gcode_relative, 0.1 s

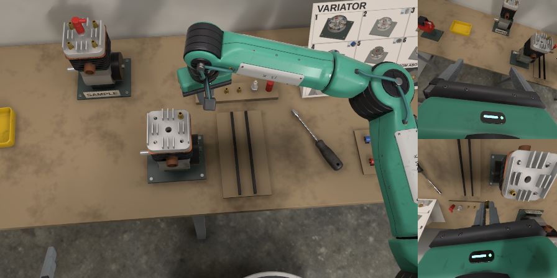R 679 -144 267, 0 0 -100, 28 96 0, 9. L 546 351 363, 72 -29 -64, -38 -93 -1, 110. Base. Camera 305 87 1113, 31 -20 -93, -55 -83 -1

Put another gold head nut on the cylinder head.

T1 G91 G1 X-3.8 Y21.0 Z8.6 A0.0 B-0.1 C10.2 S0.3
